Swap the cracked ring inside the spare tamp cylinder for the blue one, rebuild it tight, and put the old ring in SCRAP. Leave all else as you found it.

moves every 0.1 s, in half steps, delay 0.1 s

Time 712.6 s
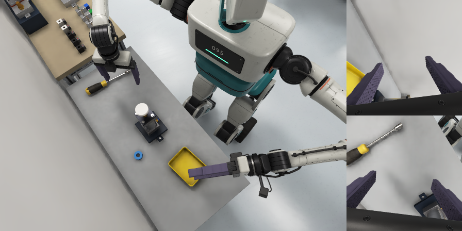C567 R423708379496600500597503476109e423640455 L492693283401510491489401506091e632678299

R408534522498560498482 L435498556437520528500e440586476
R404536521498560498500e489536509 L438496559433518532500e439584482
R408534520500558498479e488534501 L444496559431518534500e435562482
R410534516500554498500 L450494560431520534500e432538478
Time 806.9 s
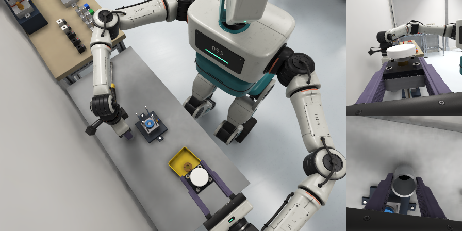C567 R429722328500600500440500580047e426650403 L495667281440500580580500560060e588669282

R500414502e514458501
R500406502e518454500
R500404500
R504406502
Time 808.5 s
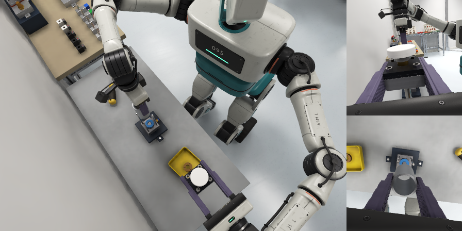C567 R453684337500600500440500580047e433630408 L495667281440500580580500560060e588669282

R502532500
R500548500498500502500
R500556502
R500558502
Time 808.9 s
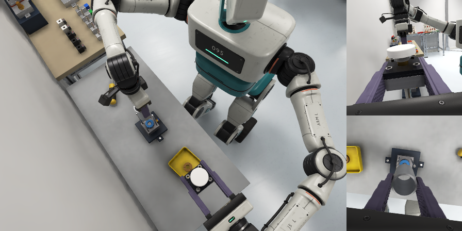C567 R453692337499600499440500580047e431634409 L495667281440500580580500560060e588669282

R502560500
R500558500e490520497
R500556502e492518497
R500548502e494516497
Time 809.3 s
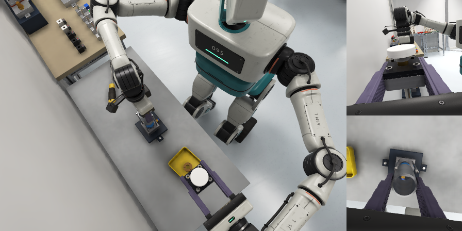C567 R454704337499600499440500580047e429638409 L495667281440500580580500560060e588669282

R502536500
R502518500
hold
hold
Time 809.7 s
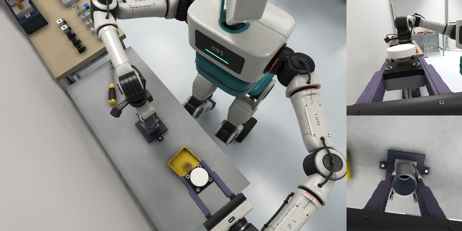C567 R454712337499600499440500580047e427641408 L495667281440500580580500560060e588669282

R500498500
R500500500
R498504500
R498510502
R498512502
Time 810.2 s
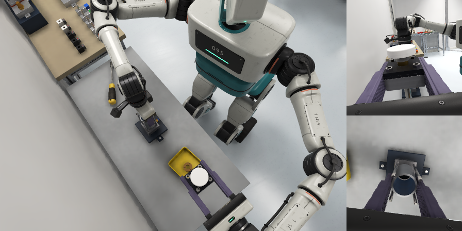C567 R453713337499600499440500580047e427642408 L495667281440500580580500560060e588669282

R500512500
R500512500
R500512502
hold
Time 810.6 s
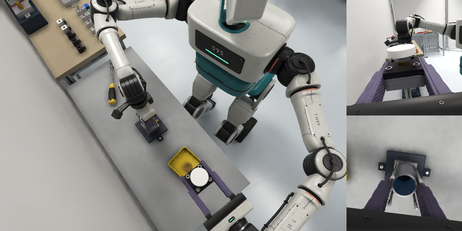C567 R453716337499600499440500580047e427643408 L495667281440500580580500560060e588669282

R500502500
hold
hold
R500500500500500500517
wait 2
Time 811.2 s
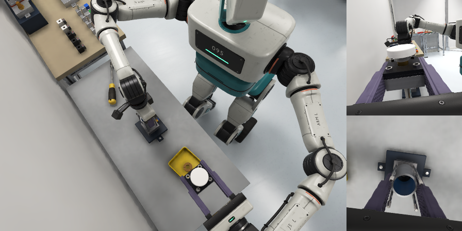C567 R453716337499600499440500580047e427643408 L495667281440500580580500560060e588669282

hold
hold
hold
R502488502
R502468502
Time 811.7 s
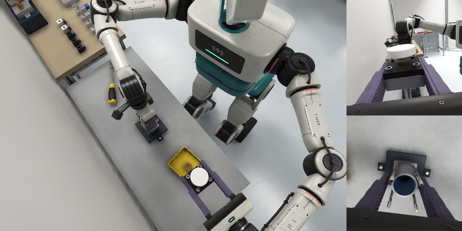C567 R453716337499600499440500580064e427643408 L495667281440500580580500560060e588669282

R500442500
R498420498
R495418506 L493496509
R491432515e509468517 L482498524
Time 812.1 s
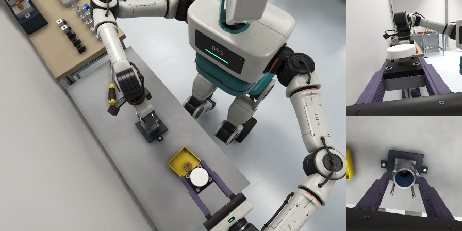C567 R453705337499600499440500580064e428639409 L495667281440500580580500560060e588669282

R475454534 L470498543
R457472558502498498500 L459498557
R443480577 L452498564
R438482581 L450498568
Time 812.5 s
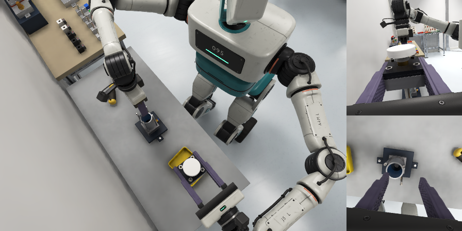C567 R446693347500600500440500580064e425636421 L488667291440500580580500560060e589670282

R438482581e480508583 L450498568e492496499
R438482581e487510581 L450498568e488494499
R447484572502500500503e492512568 L450498568e482496498
R461490553 L450498568e480500500
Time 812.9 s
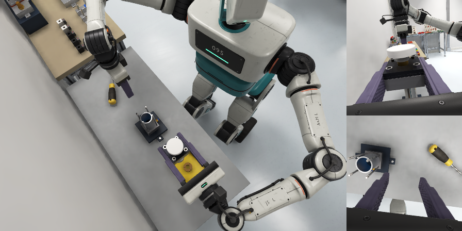C567 R434690362500600499439501580064e422638435 L478667304440500580580500560060e587669282

R475492532 L450498566e472500499
L450498566e470498501
L450498568e466500501
Re502498498 L450500568e464498503
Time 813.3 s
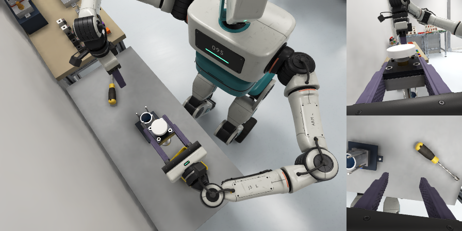C567 R428688370500600500439500580067e421639442 L467667318440500580580500560060e581669282

L450498566e457494504
L450500566
L452498566
L454500564
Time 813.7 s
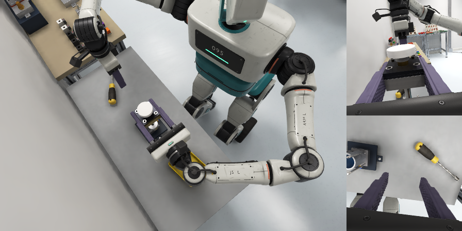C567 R428688370500600500439500580067e422639442 L454667335440500580580500560060e569669283

L461510551
L477528532
L489542513
L498542504
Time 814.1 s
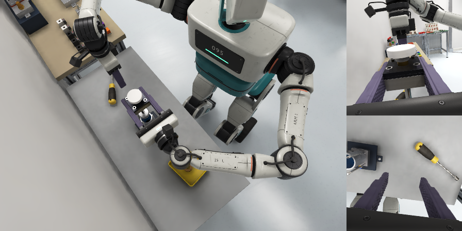C567 R428688370500600500439500580067e422639442 L447672344440500580580500560060e563673285

L500530500
L502512500e500502500
Le500494500
Re498504500
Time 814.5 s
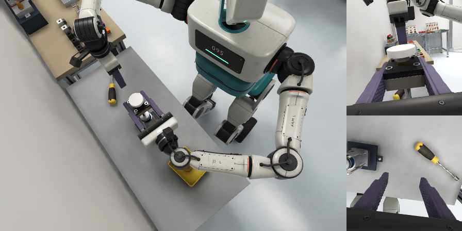C567 R428688370500600500439500580067e422639442 L447678344440500580580500560060e563675285

hold
L500498500
hold
hold
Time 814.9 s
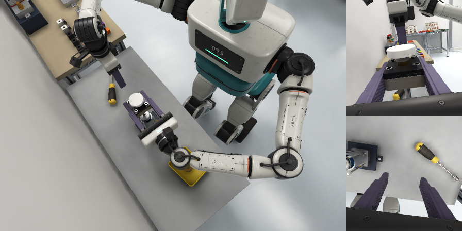C567 R428688370500600500439500580067e421639442 L447677344440500580580500560060e563675285

hold
L502508500
L502520502
L502528502
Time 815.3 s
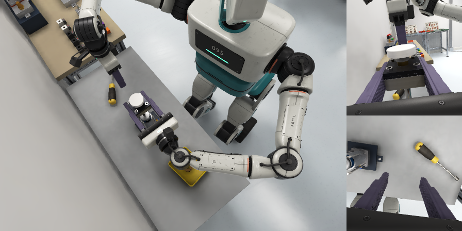C567 R428688370500600500439500580067e421639442 L447680345440500580580500560060e563677285

L500530500e498514502
L500532500e498512502
L500532500e500514502
L502532500e502518502
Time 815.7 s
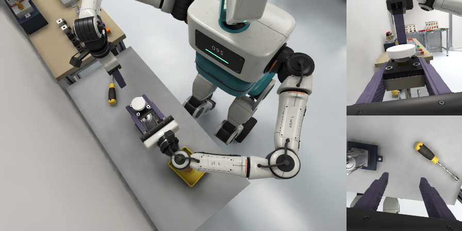C567 R428688370500600500439500580067e421639442 L447687345440500580580500560060e563680285

L502530500e502516502
L500532502e496516504
L500532502
L500532500
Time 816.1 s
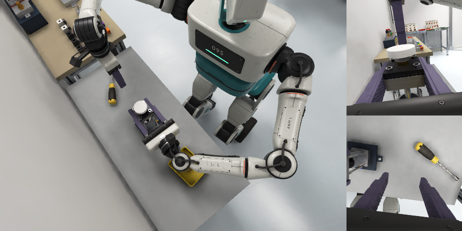C567 R428688370500600500439500580067e421639442 L447695345440500580580500560060e563685286

L500530500
L500528500
L502524500
L502516500
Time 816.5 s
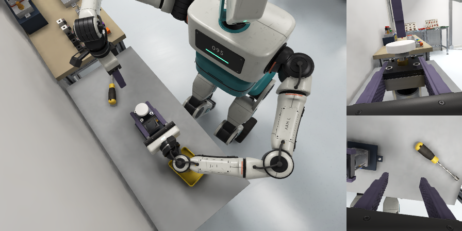C567 R428688370500600500439500580067e421639442 L447700345440500580580500560060e562688287

hold
hold
hold
L498504500
L498508500
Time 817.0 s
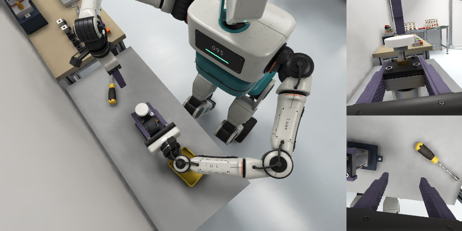C567 R428688370500600500439500580067e421639442 L447702345440500580580500560060e562689287

L500512500
L500512500
hold
hold
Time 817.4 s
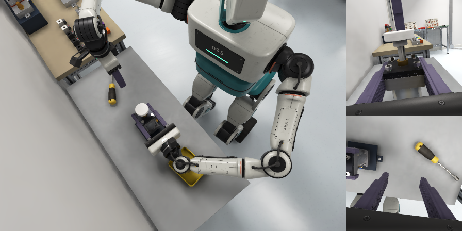C567 R428688370500600500439500580067e421639442 L447704345440500580580500560060e562690288

L500504500500500500518
hold
hold
hold
hold
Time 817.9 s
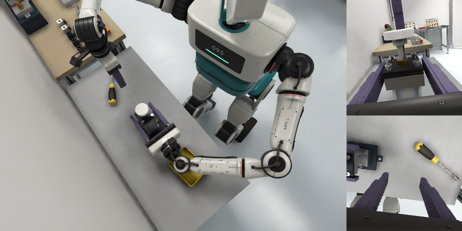C567 R428688370500600500439500580067e421639442 L447705345440500580580500560078e562691288

hold
L500496500
L500484498
L502470496500500500497
L507466495500506500500
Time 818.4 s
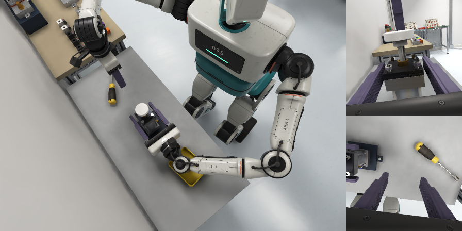C567 R428688370500600500439500580067e421639442 L447702344440500580580500560078e562689287

L509470495500512500500
L510482495500518500500
L510494495500520500493e469486507
L506498497500514500500
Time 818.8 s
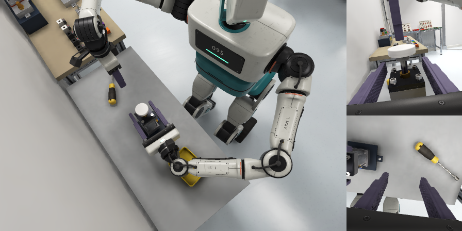C567 R428688370500600500439500580067e421639442 L449697343448500585585500552068e558685288

hold
hold
hold
L508498503
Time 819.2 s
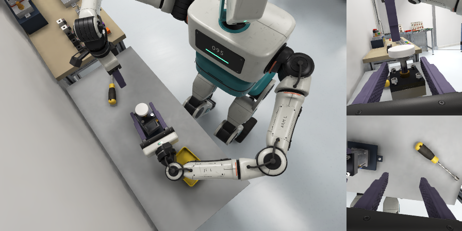C567 R428688370500600500439500580067e421639442 L450697343452500588588500548068e557685288

L511498511
L493498534
L475500560
L465502577502502500500
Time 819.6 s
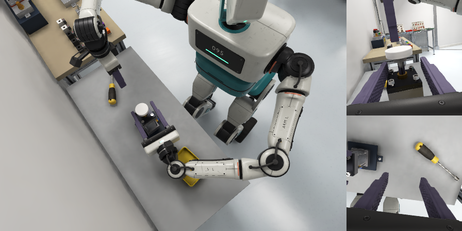C567 R428688369500600500439500580067e421639442 L450697345450500587587500550069e558685288

R500500502 L463502573
L466500541
L474498504e469488513
L497498464e494490499
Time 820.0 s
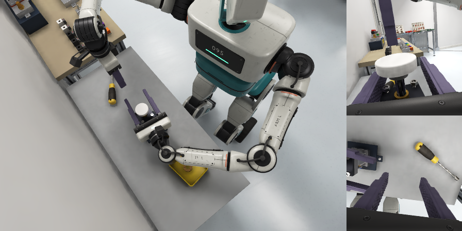C567 R428688370500600500439500580067e421639442 L442697358451499587587500549068e550687292

L524500440e525494486
L533502419
L537502425
L534500457
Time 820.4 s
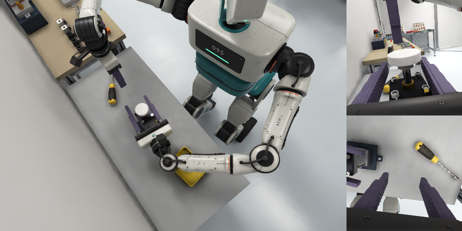C567 R428688370500600500439500580067e421639442 L445697348451499587587500549070e553686290

L529500495
L505500537
L476500560
L467502575
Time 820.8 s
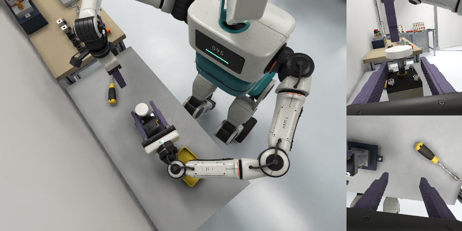C567 R428688370500600500439500580067e421639442 L450697345450500587587500550069e558686288

L465500573
L466500541
L474498504e465492515
L497500466
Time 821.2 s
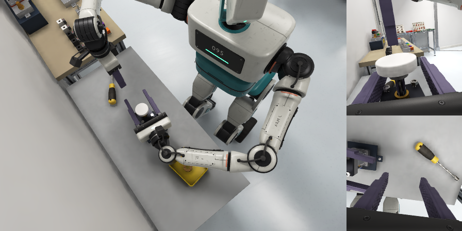C567 R428688370500600500439500580067e421639442 L441697357451499587587500549068e548686292

L524500440
L533502423
L537502425
L534500457
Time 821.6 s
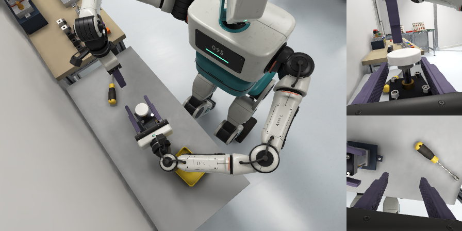C567 R428688370500600500439500580067e421639442 L445697348451499587587500549069e553686290

L529500495
L505500537
L476500560e473498510
L465500577
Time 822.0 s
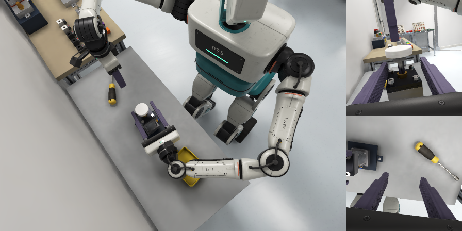C567 R428688370500600500439500580067e421639442 L449697346450499586586500550069e556686288

L465500573
L466500541
L472500501
L497500464
